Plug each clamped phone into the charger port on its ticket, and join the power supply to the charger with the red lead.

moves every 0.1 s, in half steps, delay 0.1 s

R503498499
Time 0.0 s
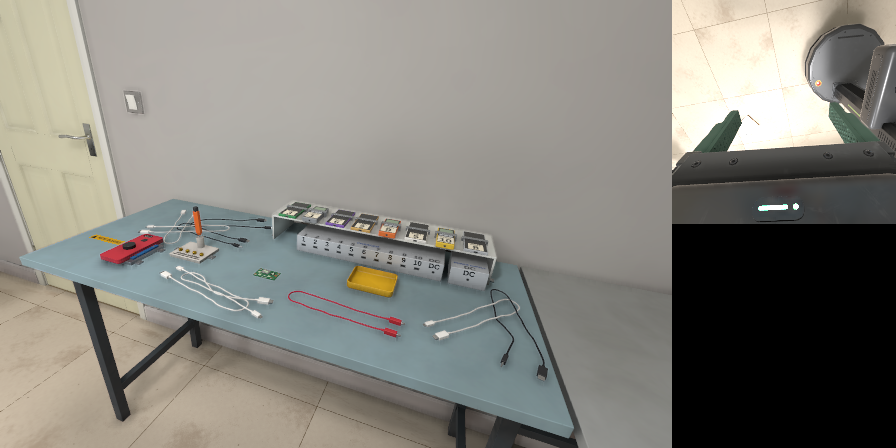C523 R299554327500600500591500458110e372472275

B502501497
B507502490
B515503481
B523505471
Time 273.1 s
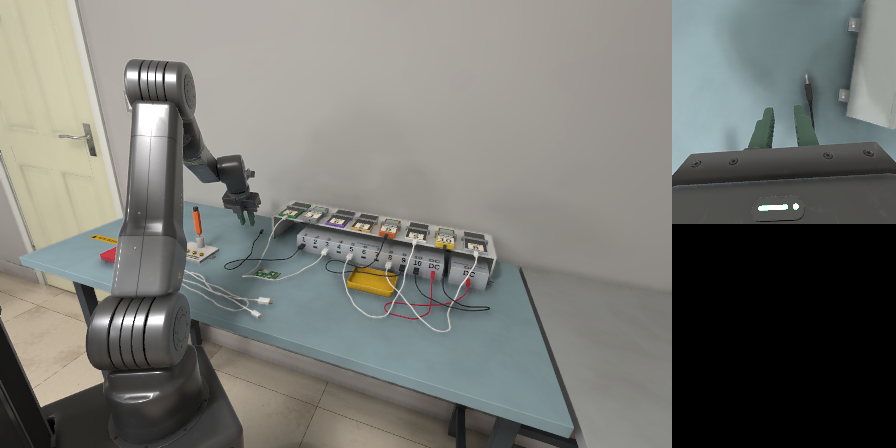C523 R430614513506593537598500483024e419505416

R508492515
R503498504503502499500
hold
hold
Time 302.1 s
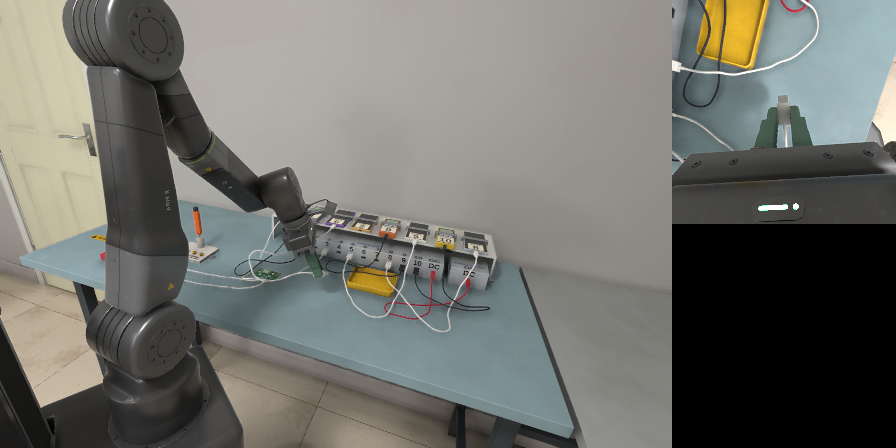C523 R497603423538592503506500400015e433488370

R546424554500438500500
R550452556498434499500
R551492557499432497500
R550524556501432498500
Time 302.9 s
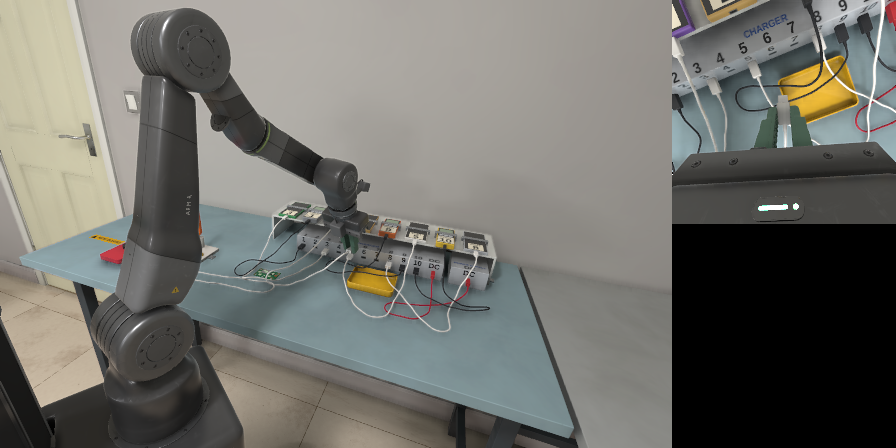C523 R518602447520592532584501446015e446491380

R529558543501464498500
R522548543500478500500
R514534537500490500500
R508524527
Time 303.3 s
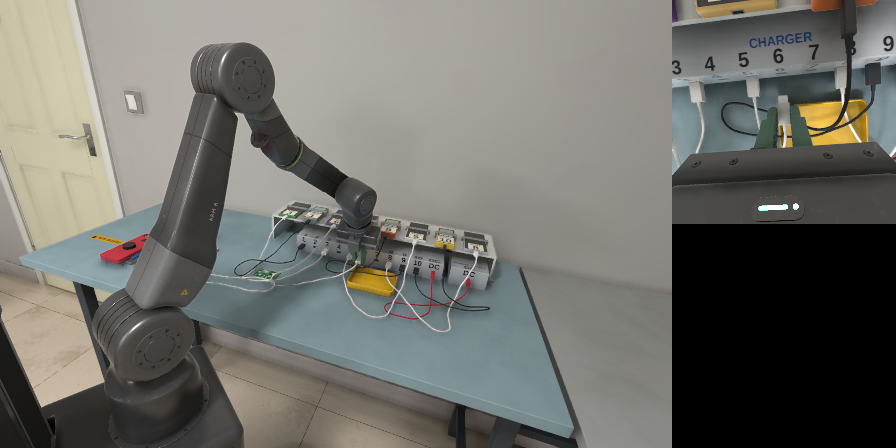C523 R524615456512592536594501467015e459498393

R504510514
hold
hold
hold
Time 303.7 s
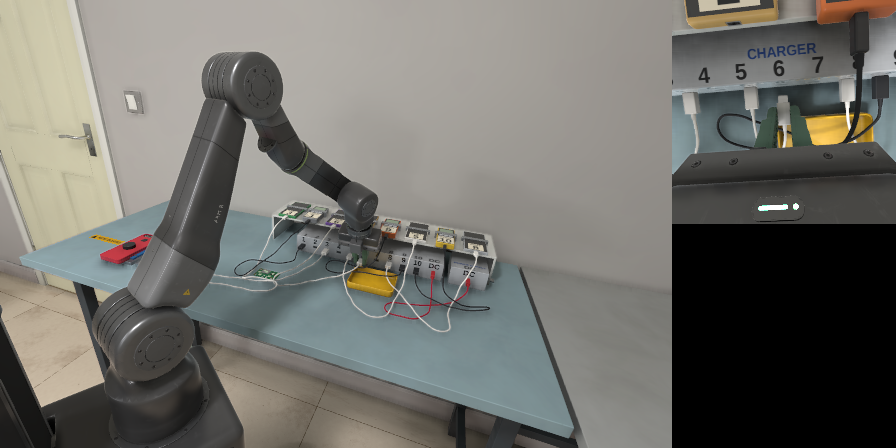C523 R525617459512592537594500467015e462501397

hold
hold
R496498498
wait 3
R503502504
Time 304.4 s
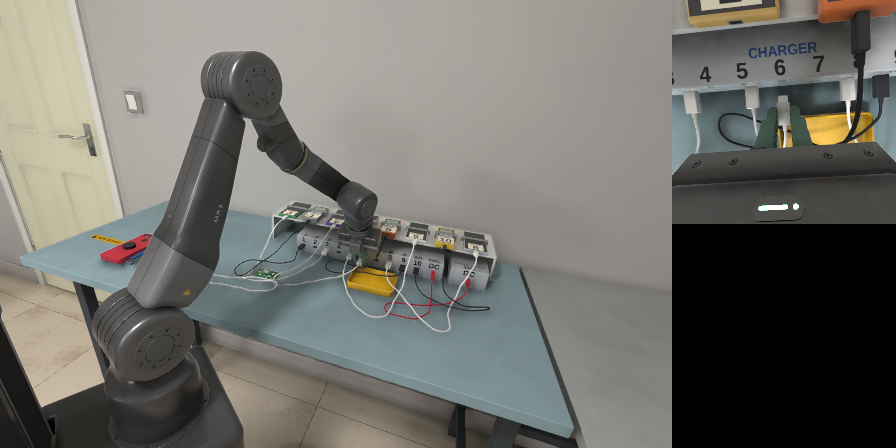C523 R525617459512592537594500467015e462501397

R504504509
R503504511
R502502510
R502498508
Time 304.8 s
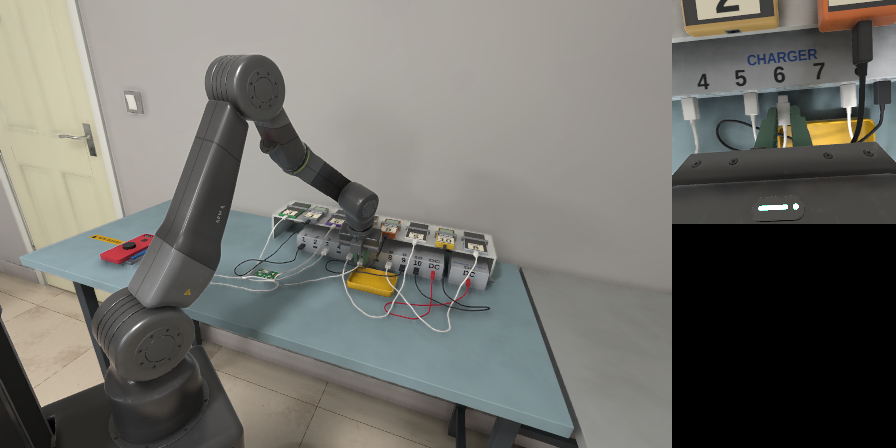C523 R526618461512592536594500467015e463502398

R502498508
R503498511501500498500
R505498512
R506498514
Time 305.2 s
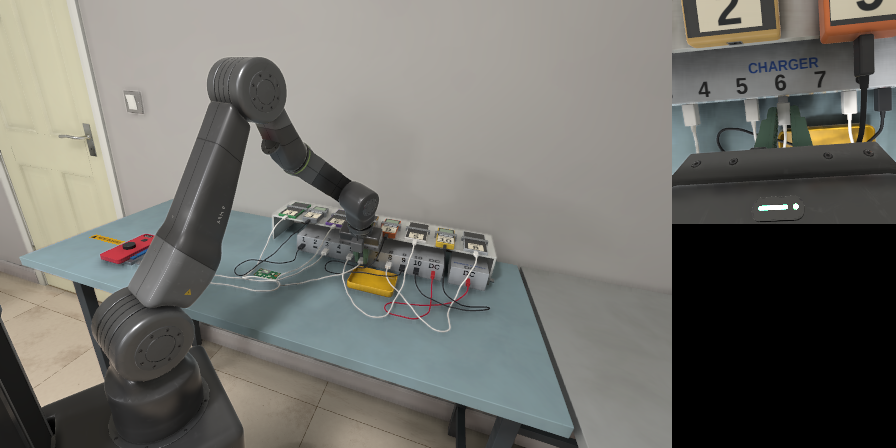C523 R527618463513592536594500467015e463503399

R506498519505500498500
R506498519
R507498517
hold
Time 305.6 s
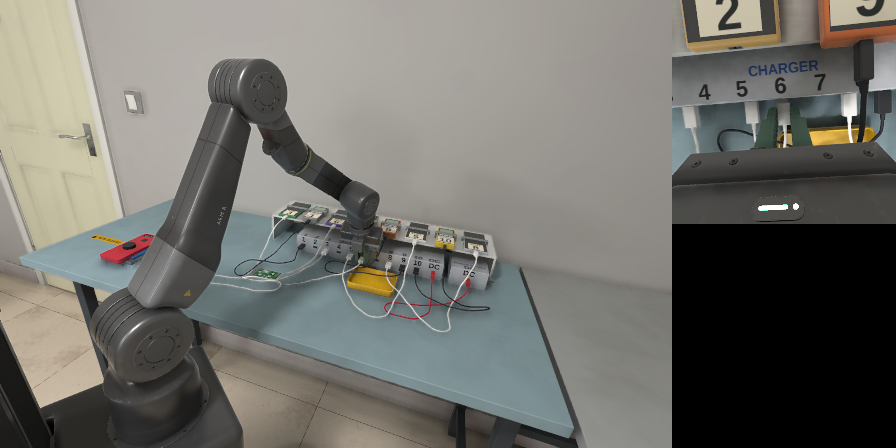C523 R527618463512593536594500467015e464503400

hold
R506498519506500497500
R508498523509500496500
R509498525
R510498528509500496500
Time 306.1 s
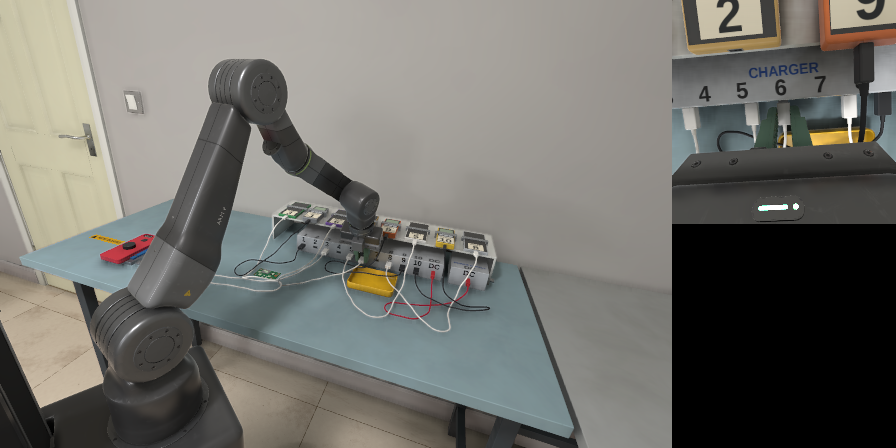C523 R527618464512592537595500467015e464503400

R510498528
hold
hold
hold
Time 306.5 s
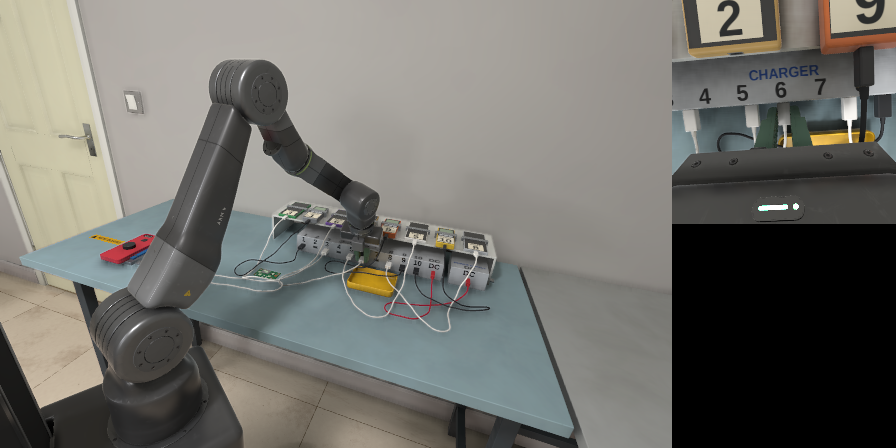C523 R527618464513592537595500467015e464504401

hold
R503498511504500497500
R500498500501500498500
R497498496500500500500
hold
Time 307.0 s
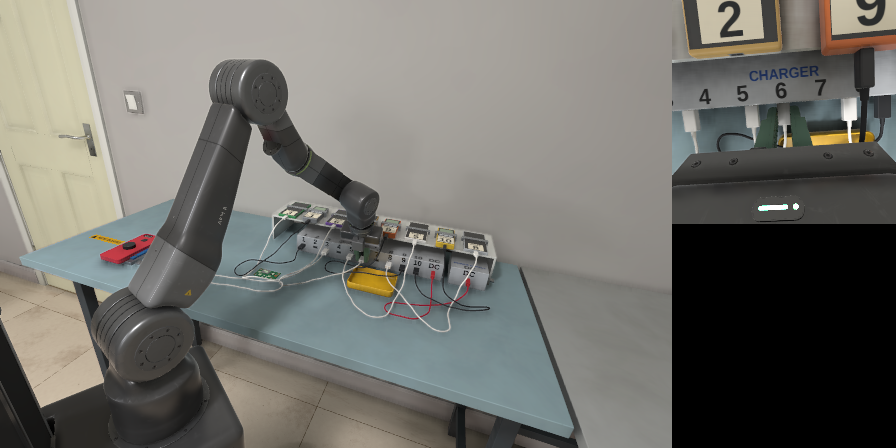C523 R527618465513592536595500468015e463503400

hold
R498498499500500500510
hold
hold
hold
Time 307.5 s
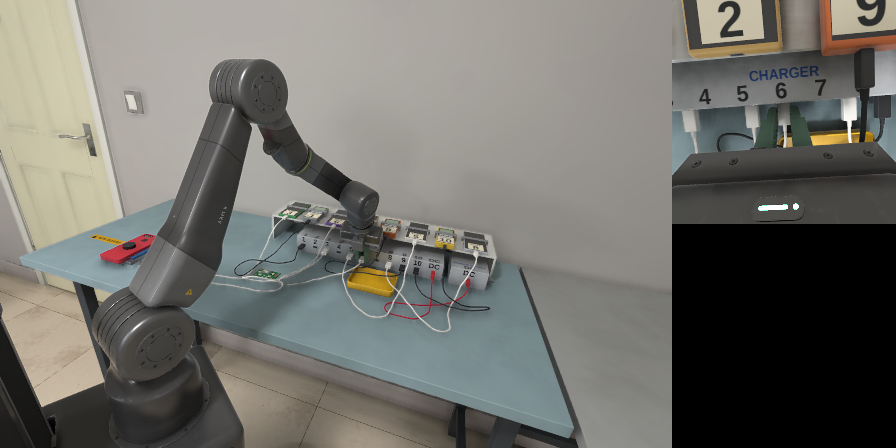C523 R527618465513592536595500468019e463503400

hold
hold
R496484491
R491468486
R478454482502494501500
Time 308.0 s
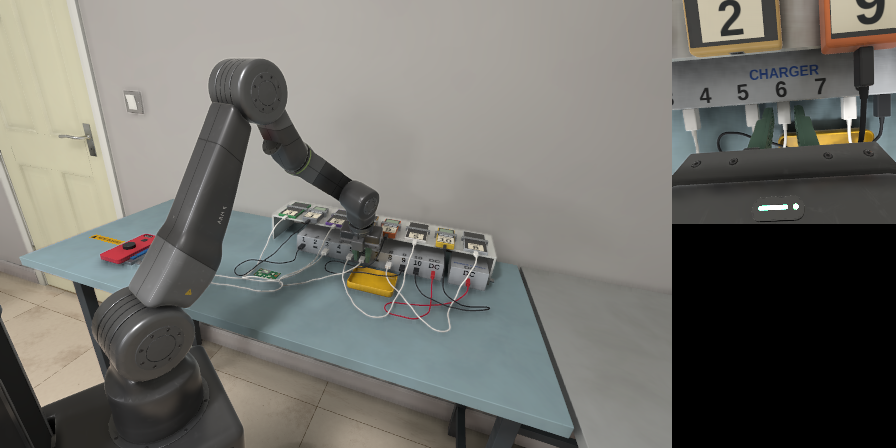C523 R527617464513592536595500468025e463503399

R462448482500486500500
R441438487500478500500
R421436490500470500500
R403438487500462500500
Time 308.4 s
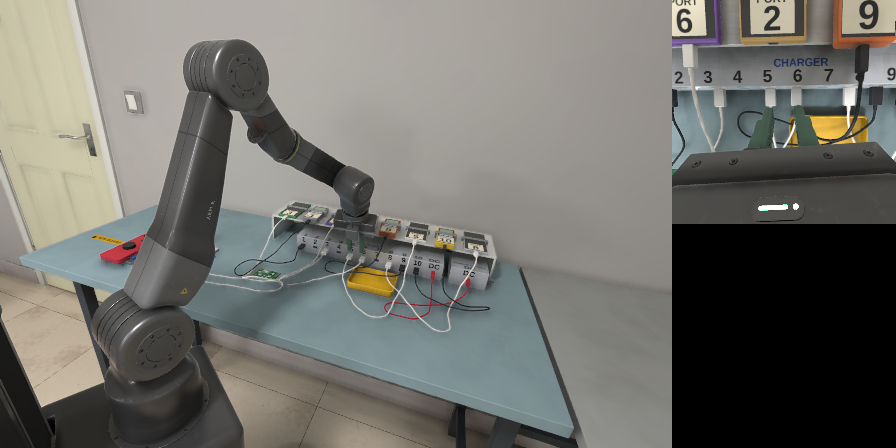C523 R519606461509592538597500476025e455497391

R389442487500458500500
R383454486500454500500
R377468485499452502500
R374480486499450502500
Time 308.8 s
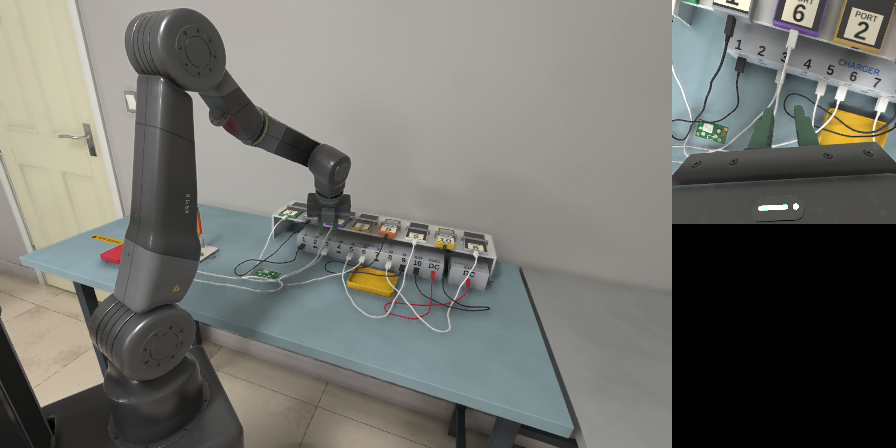C523 R497594458498592539600499506025e442490379

R371490486499450502500
R372496485500450500500
R372498485502450501500
R372500485501450503500
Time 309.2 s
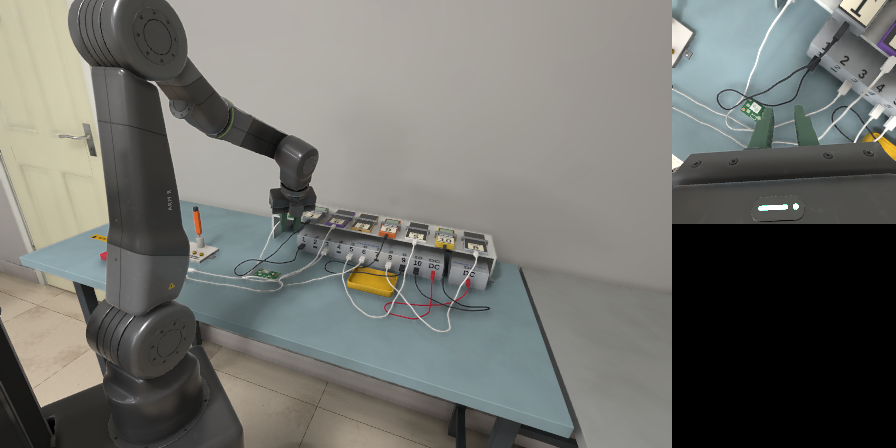C523 R470592455485592535591499542025e433488370

R372502485499448502500
R371506486499448502500
R371510486499450502500
R374520486499450502500
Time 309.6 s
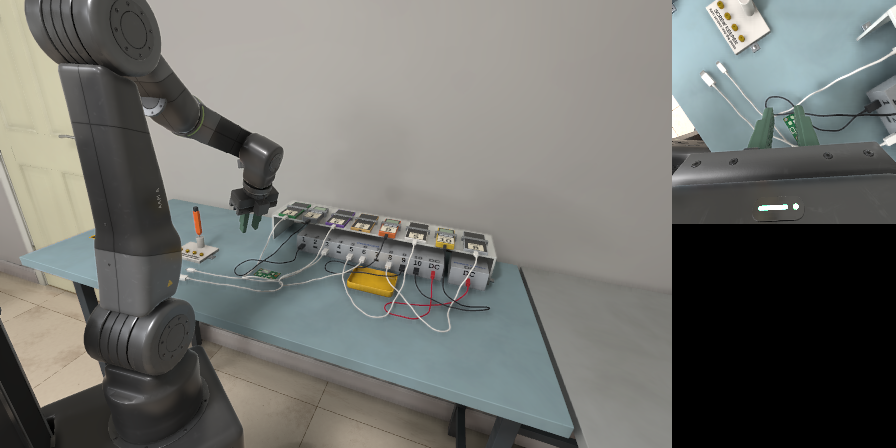C523 R443592452473592527569499572025e428487364

R379532486499452502500
R389546487499456502500
R405558488500462500500
R428562491502472501500
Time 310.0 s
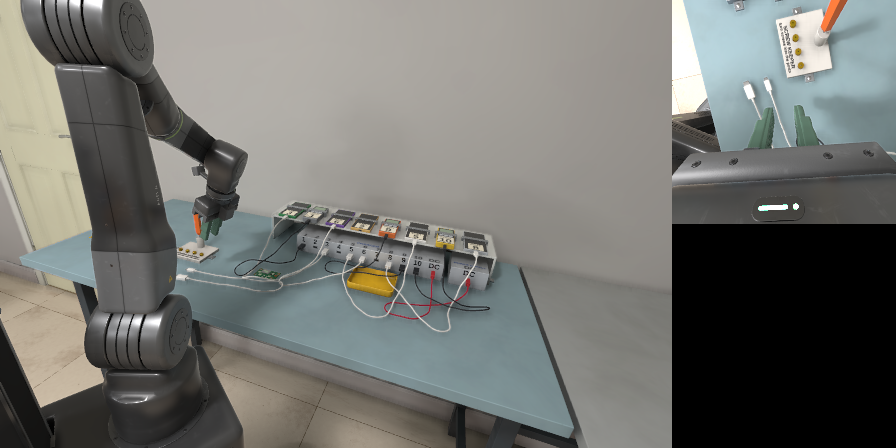C523 R417598449465592515541500591025e426487367

R449558493501480503500
R472550497499488502500
R489540499
R498522499
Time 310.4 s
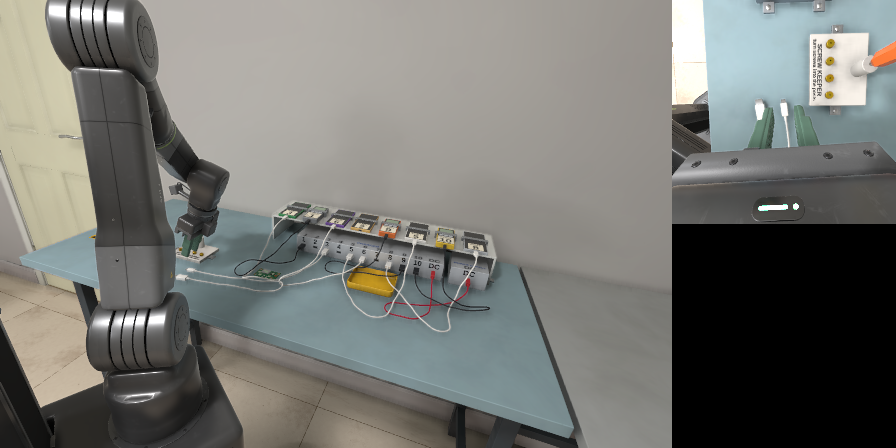C523 R405611448463592510525500597025e423489377

hold
hold
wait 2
R503500499
hold
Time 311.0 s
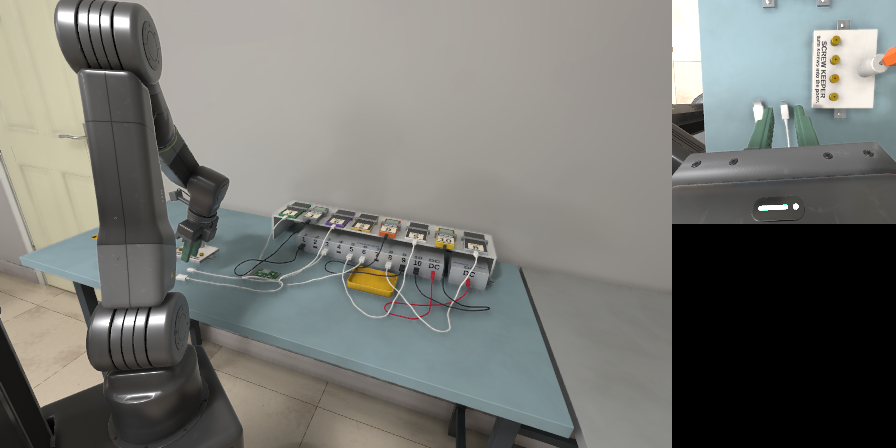C523 R405614448463592509525500597025e423489380

hold
hold
R503508499502498501500
R503518499502496501500
R503530499500494500500
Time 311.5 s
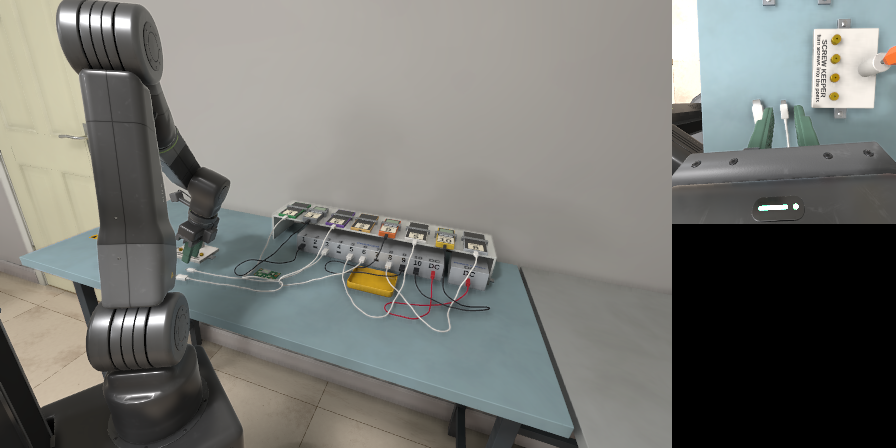C523 R405615448462592510524500597025e423490381

R502538496500494500500
R502536496
R501526498
R503512499
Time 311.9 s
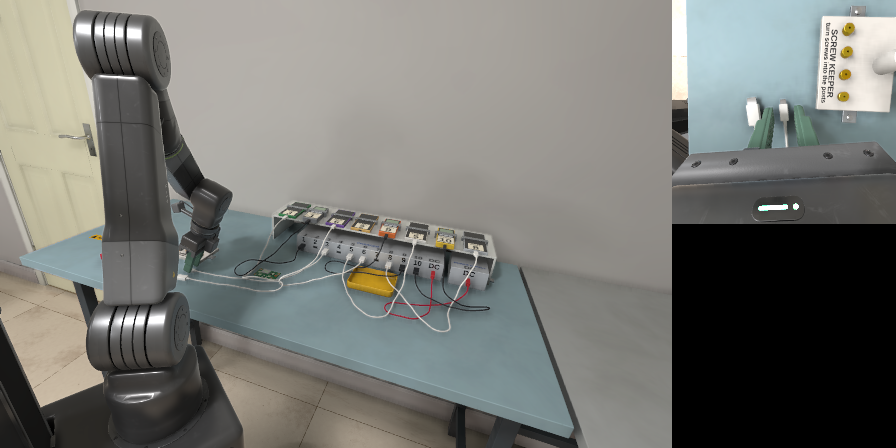C523 R405622448462592508521500598025e422492388

R501504498
hold
R501498498500500500475
R501498498
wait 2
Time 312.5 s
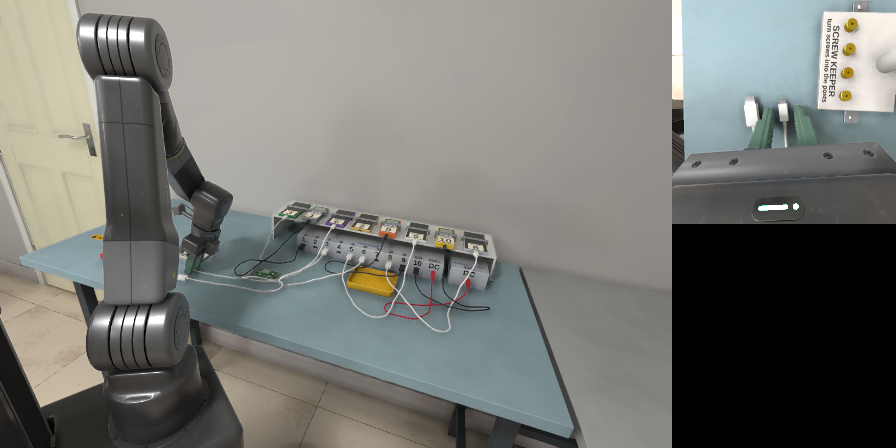C523 R405623448462592509521500598025e422492390

hold
hold
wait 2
R501484498
R502466496
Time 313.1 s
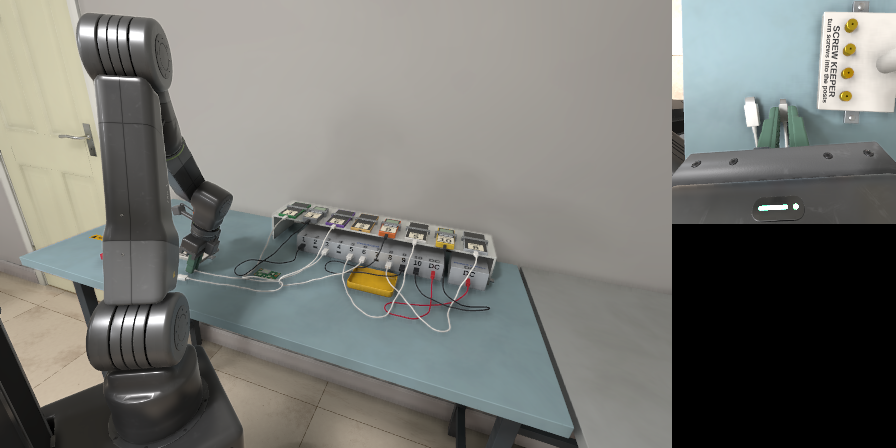C523 R405623448462592508521500598010e422492390

R508448484500504500500
R519438469500510500500
R530430448500518500500
R541428431500526500500
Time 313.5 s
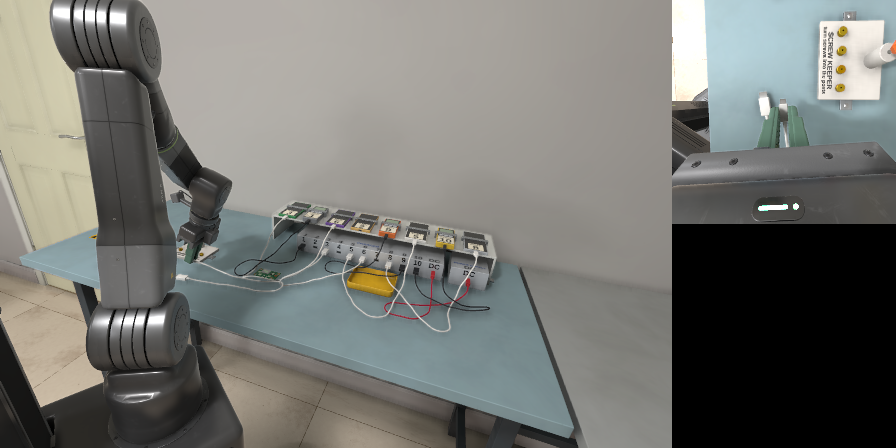C523 R408612443462592511526500596010e424489377

R554426424500530500500
R567426425500534500500
R583430433498536499500
R596438442498538499500
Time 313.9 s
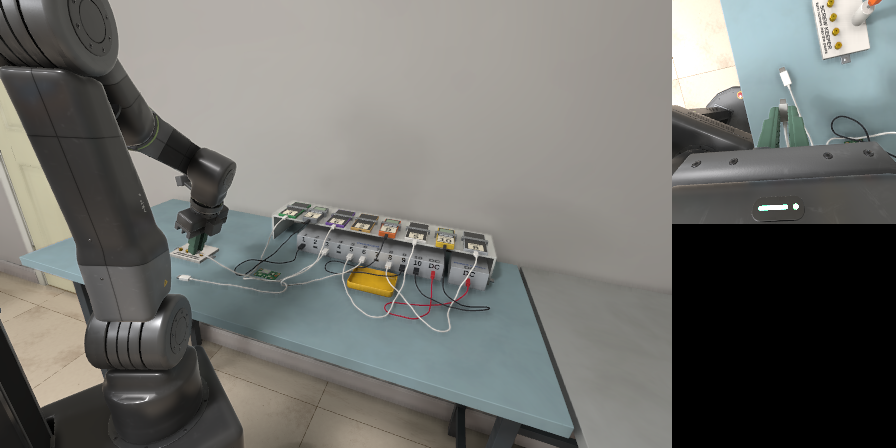C523 R420596427466592520548499588010e427487345

R607446452498540499500
R612452460498540499500
R619456468498540499500
R624462480498542499500
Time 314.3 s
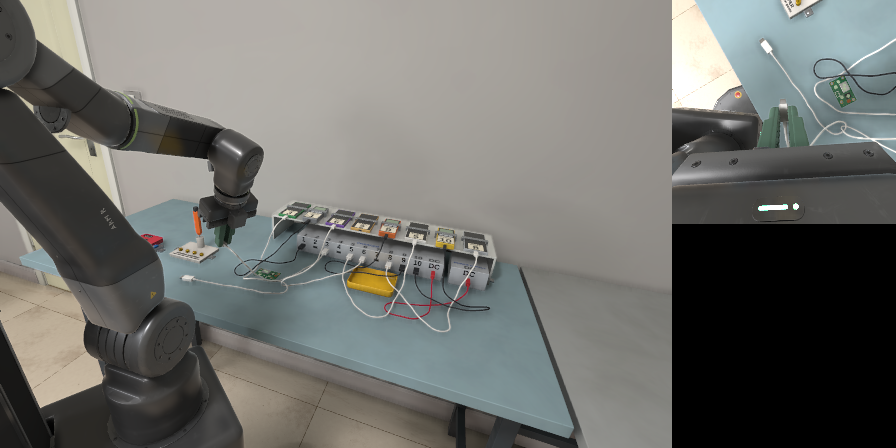C523 R443584417472592528571500570010e418491328

R627468495498544499500
R627474508498544499500
R618482524498542499500
R604490535499538497500
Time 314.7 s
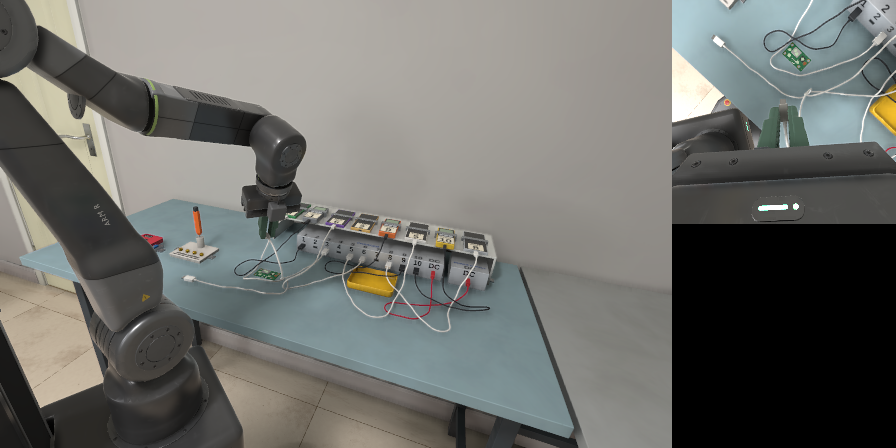C523 R469577416482592535590501544010e413489338

R584496538501530498500
R563498535500522500500
R541502526500516500500
R525502518501510498500
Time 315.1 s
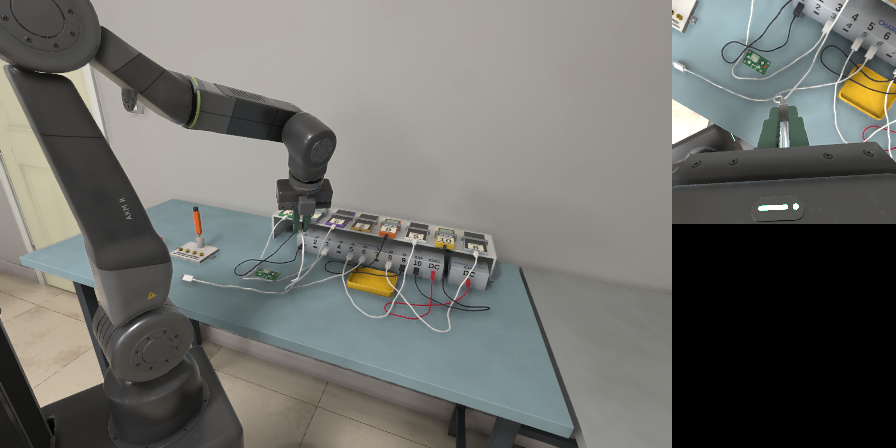C523 R485576424490592537597501525010e421487350

R521500516501508498500
R527502521500510500500
R541506533500518500500
R556510548500524500500
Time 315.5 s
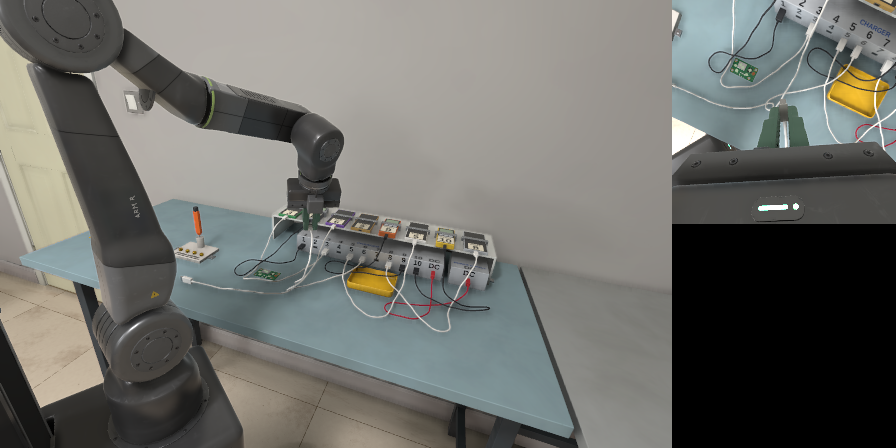C523 R491577428493592538598500518010e425487354

R570518564500530500500
R580526576500536500500
R578540584501538498500
R570552589501538498500
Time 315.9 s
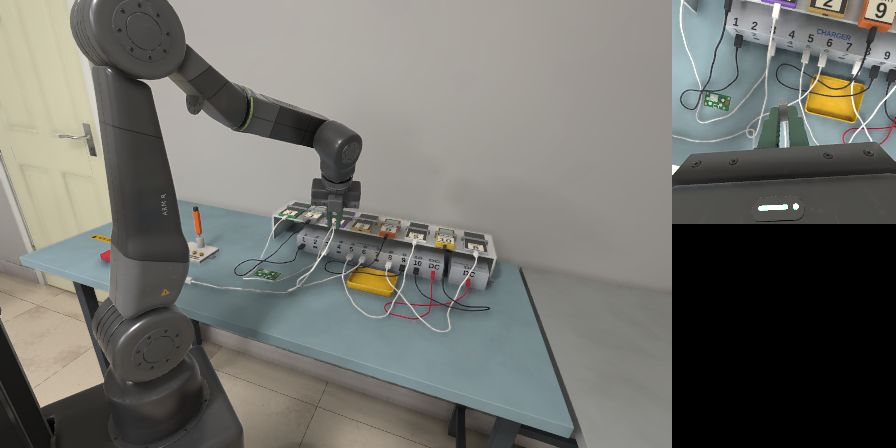C523 R506582442502592538600501494010e436488366

R560560588501534498500
R550562585501530498500
R539552575501522498500
R527540564501512498500
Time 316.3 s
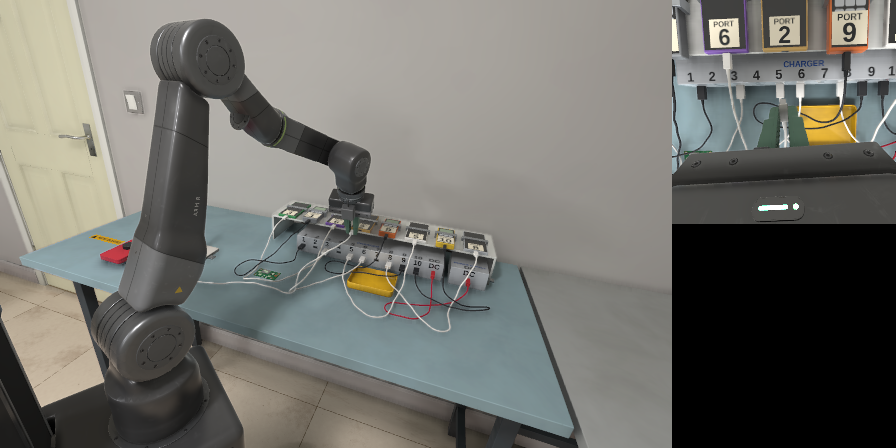C523 R518595461511593536596500471010e449493385

R517524545
R509514530
R505506516
R502502508
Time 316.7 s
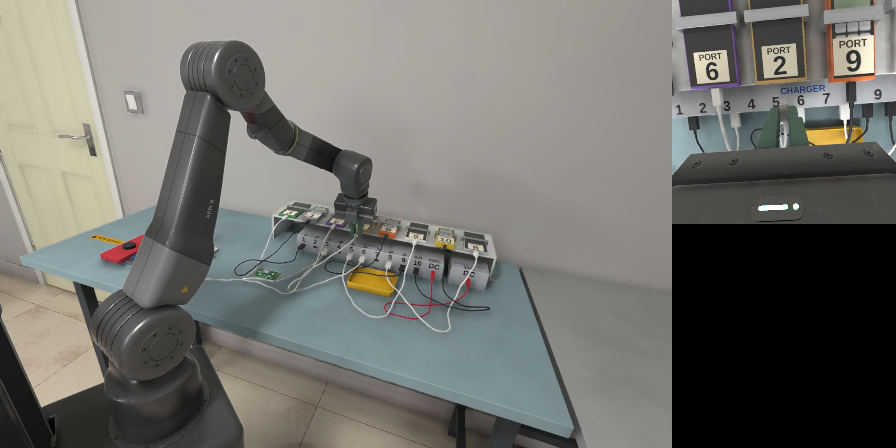C523 R522600470513592536595500468010e455498395

R501500503
hold
hold
hold
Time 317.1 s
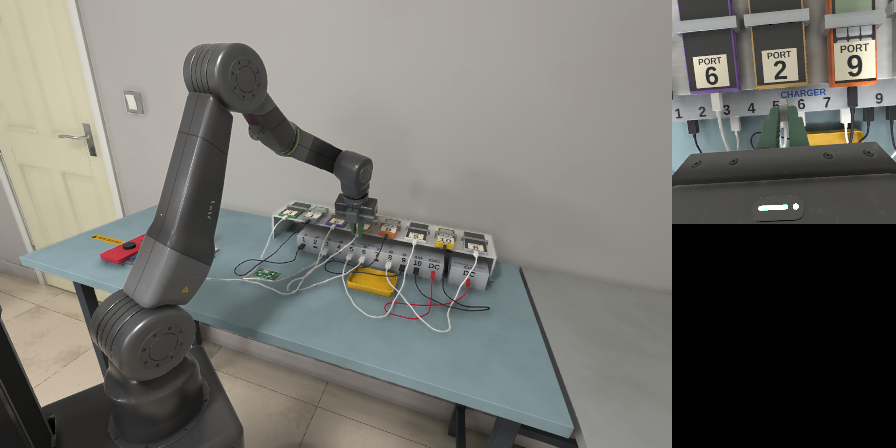C523 R522600471513592536595500468010e456498396

hold
R499498497
hold
R497498496
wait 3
R503498506499502502500
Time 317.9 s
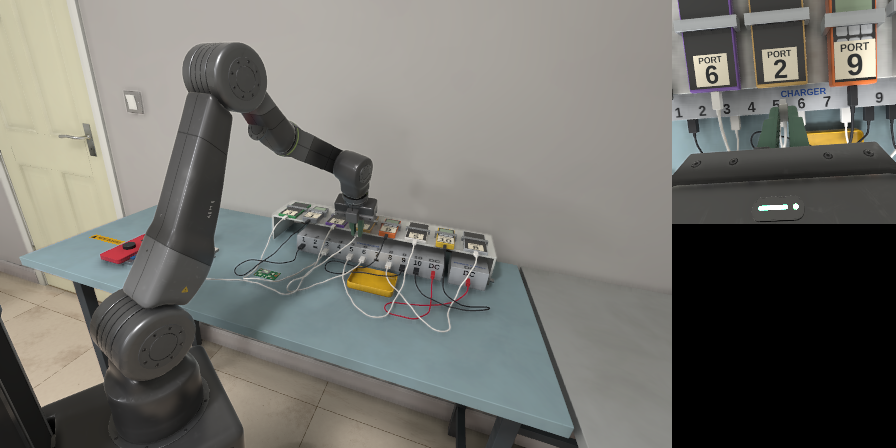C523 R522600471513592536595500468010e455498396

R506498514
R505500516
R503498515
R504498514503500499500
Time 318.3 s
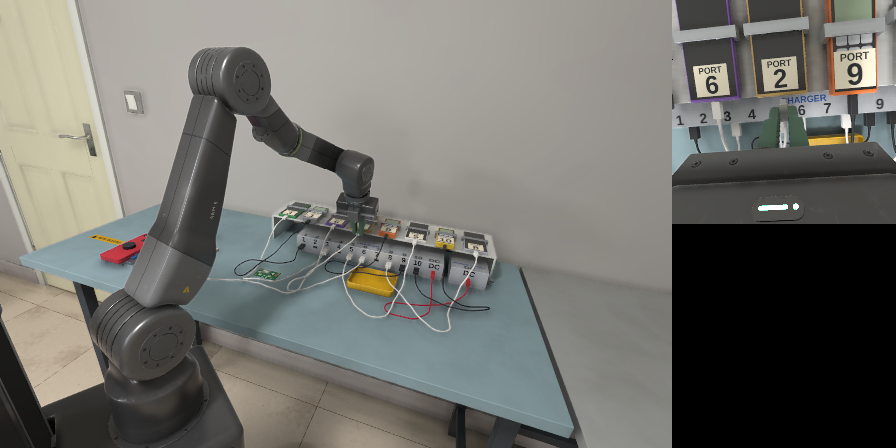C523 R523600474512593536594500467010e457500398

R505498512
R505498516505500498500
R508498520506500497500
R508498520
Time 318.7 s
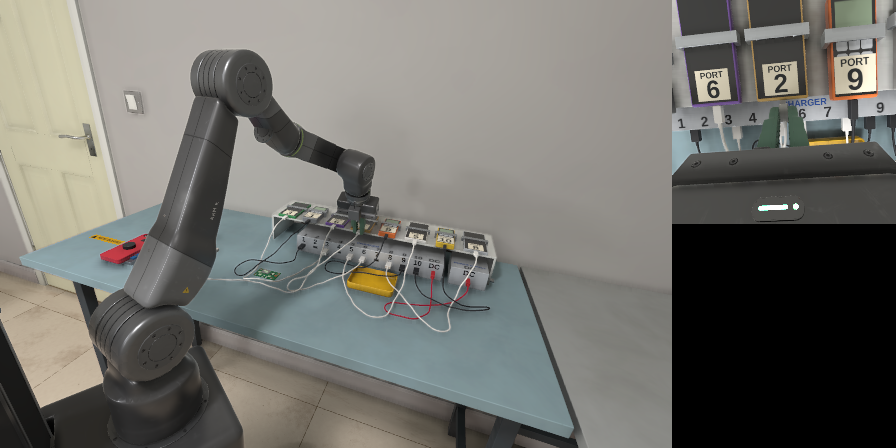C523 R524600475512593536594501467010e457500399

R508498520506500497500
hold
hold
hold
R508498523509500496500
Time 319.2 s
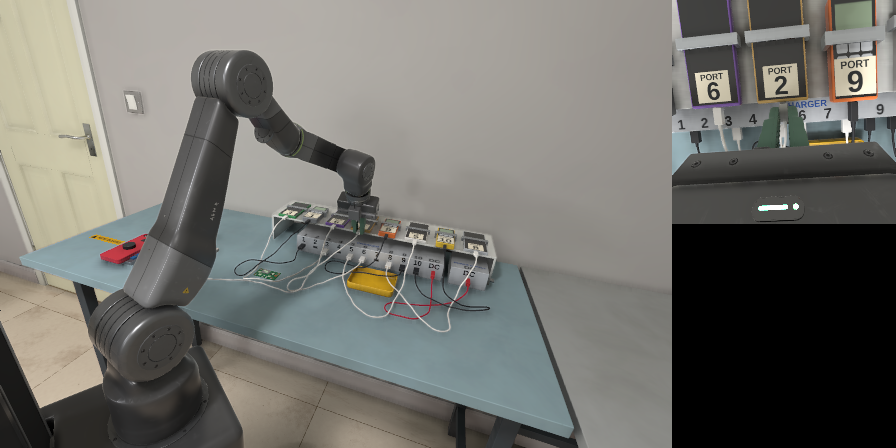C523 R524600475512593536594501467010e458501399

R509498525
R509498525509500496500
R509498525
hold
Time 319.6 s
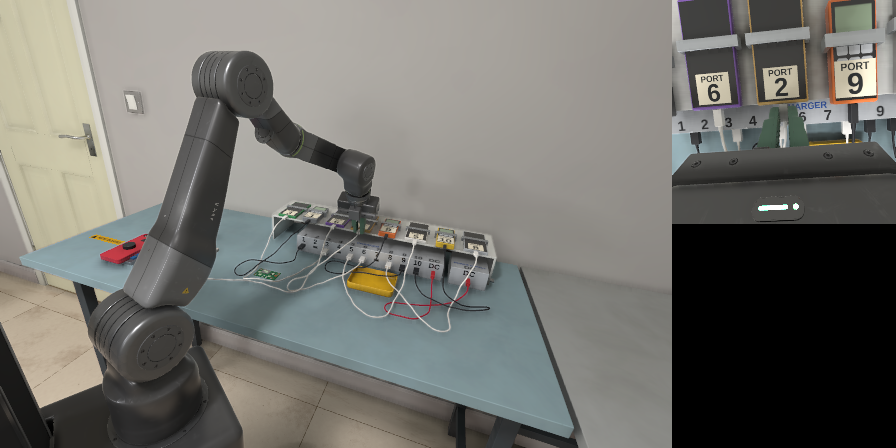C523 R524600476512592537594501467010e458501400

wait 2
R503498511504500497500
R500498500501500498500
R499498497
R498498499500500500500
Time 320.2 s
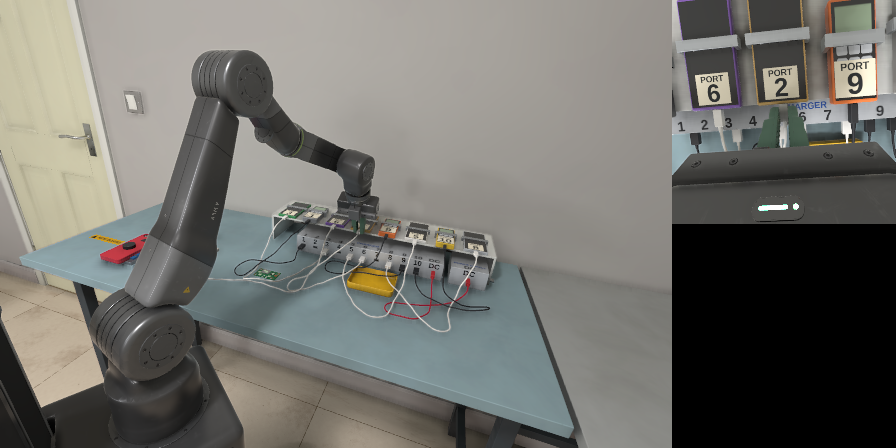C523 R524600476513592536594500467010e457500399

R498498499
hold
hold
R498498499500500500510
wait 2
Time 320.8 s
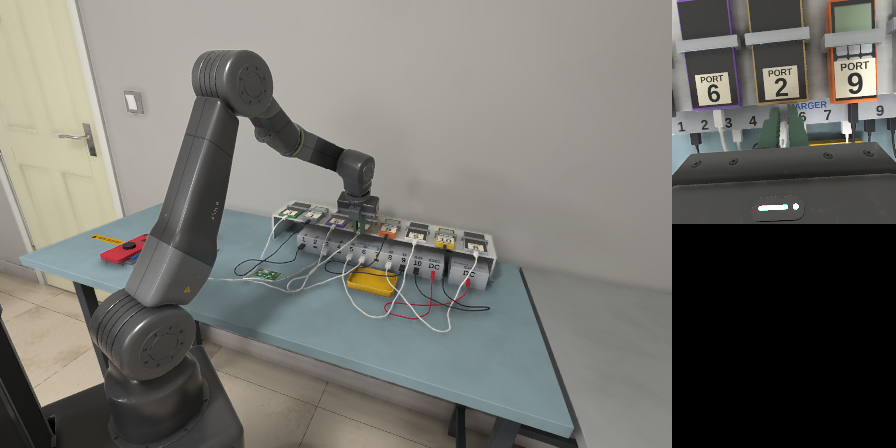C523 R524600476513592536594500467010e457500399

R499498497
hold
hold
hold
hold
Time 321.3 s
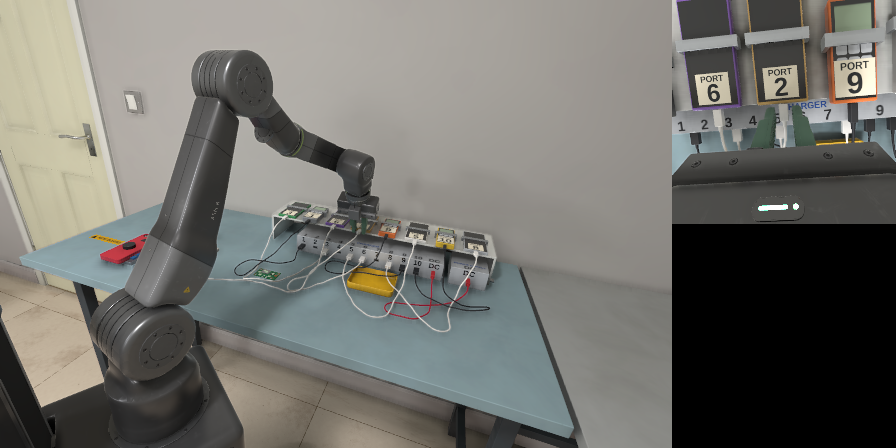C523 R524600476512592536594500467020e457500399

R498484492
R492472485500498500500
R481468481503492499500
R468472479502486501511
R451484477500478500500
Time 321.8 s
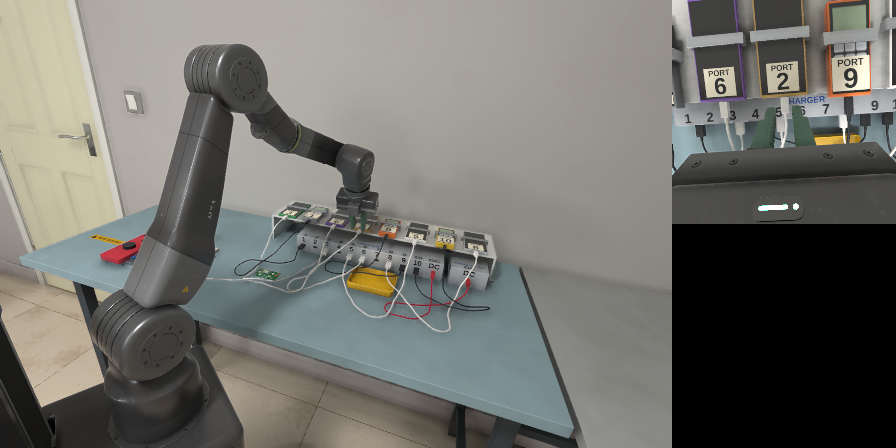C523 R522596473512592537595500469020e455498395

R435496477500468500500
R415502473500458500500
R400502467500450500500
R388500463500444500500
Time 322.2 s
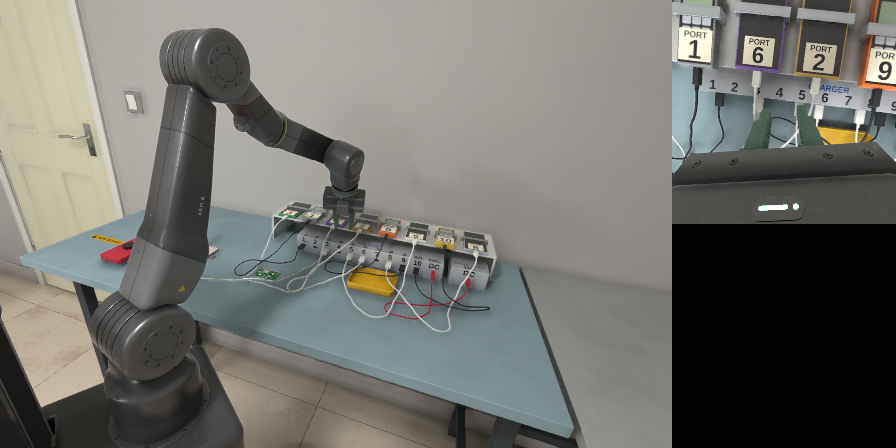C523 R509594468503592539600500491031e449494389

R382502462500440500500
R380502461500438500500
R378502461499438502500
R378502461499438502500
